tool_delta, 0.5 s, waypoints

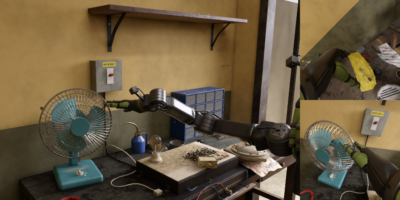R -144 313 1141, -63 78 0, -42 -33 84, 49, tips 69 88 87, 33 146 93, 6 157 97, -23 148 93, -49 123 83. L 365 211 629, 0 100 0, 76 0 65, 96, tips 15 12 123, 21 -106 124, 4 -106 125, -13 -107 122, -28 -104 102. Camera 1359, 0 19 98, 100 0 0

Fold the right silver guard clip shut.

R498494491501500499501t500499500i502502497m500500500r500500500l500501499 L500500500
